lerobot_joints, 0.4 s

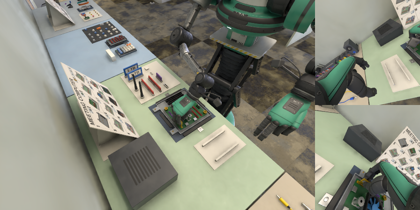R joints 42 5 -66 80 -2 -81 73, 510 50 47, 8 -4 -100, 98 -17 9, 0, tips 15 39 124, 23 54 125, 6 52 125, -10 43 56, -22 41 51. L joints -6 57 12 129 49 -79 26, 413 329 212, 0 -1 -100, -100 1 0, 68, tips 15 -5 125, 23 -88 126, 6 -89 126, -10 -40 66, -21 -39 59. Torso joints 380. Base. Camera 846 295 703, -39 -47 -79, -72 69 -5
{"right_j1.pos": 41.8, "right_j2.pos": 5.2, "right_j3.pos": -65.8, "right_j4.pos": 79.7, "right_j5.pos": -1.6, "right_j6.pos": -81.5, "right_j7.pos": 72.8, "right_grip.pos": 0, "right_thumb_x.pos": 15.1, "right_thumb_y.pos": 38.6, "right_thumb_z.pos": 123.7, "right_index_x.pos": 22.7, "right_index_y.pos": 53.5, "right_index_z.pos": 125.1, "right_middle_x.pos": 6.0, "right_middle_y.pos": 52.4, "right_middle_z.pos": 124.8, "right_ring_x.pos": -10.4, "right_ring_y.pos": 43.0, "right_ring_z.pos": 55.9, "right_little_x.pos": -21.8, "right_little_y.pos": 41.5, "right_little_z.pos": 51.3, "left_j1.pos": -6.4, "left_j2.pos": 57.4, "left_j3.pos": 12.3, "left_j4.pos": 129.3, "left_j5.pos": 49.2, "left_j6.pos": -78.6, "left_j7.pos": 26.4, "left_grip.pos": 71, "left_thumb_x.pos": 15.5, "left_thumb_y.pos": -5.2, "left_thumb_z.pos": 124.6, "left_index_x.pos": 23.4, "left_index_y.pos": -88.2, "left_index_z.pos": 125.6, "left_middle_x.pos": 6.4, "left_middle_y.pos": -88.8, "left_middle_z.pos": 125.7, "left_ring_x.pos": -9.8, "left_ring_y.pos": -40.2, "left_ring_z.pos": 66.1, "left_little_x.pos": -20.9, "left_little_y.pos": -38.8, "left_little_z.pos": 59.4, "t1.pos": 380.3, "forward.pos": 0.0, "left.pos": 0.0, "turn_left.pos": 0.0}

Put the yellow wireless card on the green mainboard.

{"right_j1.pos": 41.4, "right_j2.pos": 5.2, "right_j3.pos": -66.6, "right_j4.pos": 78.6, "right_j5.pos": -2.2, "right_j6.pos": -79.9, "right_j7.pos": 72.5, "right_grip.pos": 0, "right_thumb_x.pos": 20.2, "right_thumb_y.pos": 79.7, "right_thumb_z.pos": 99.6, "right_index_x.pos": 18.7, "right_index_y.pos": 31.8, "right_index_z.pos": 113.8, "right_middle_x.pos": 4.0, "right_middle_y.pos": 30.4, "right_middle_z.pos": 109.9, "right_ring_x.pos": -10.6, "right_ring_y.pos": 43.3, "right_ring_z.pos": 55.6, "right_little_x.pos": -21.2, "right_little_y.pos": 41.1, "right_little_z.pos": 51.8, "left_j1.pos": -6.4, "left_j2.pos": 57.4, "left_j3.pos": 12.3, "left_j4.pos": 129.2, "left_j5.pos": 49.2, "left_j6.pos": -78.6, "left_j7.pos": 26.4, "left_grip.pos": 71, "left_thumb_x.pos": 15.4, "left_thumb_y.pos": -5.0, "left_thumb_z.pos": 124.6, "left_index_x.pos": 23.4, "left_index_y.pos": -88.4, "left_index_z.pos": 125.6, "left_middle_x.pos": 6.4, "left_middle_y.pos": -89.0, "left_middle_z.pos": 125.8, "left_ring_x.pos": -9.9, "left_ring_y.pos": -40.2, "left_ring_z.pos": 66.2, "left_little_x.pos": -21.0, "left_little_y.pos": -38.9, "left_little_z.pos": 58.9, "t1.pos": 380.3, "forward.pos": 0.0, "left.pos": 0.1, "turn_left.pos": 0.0}
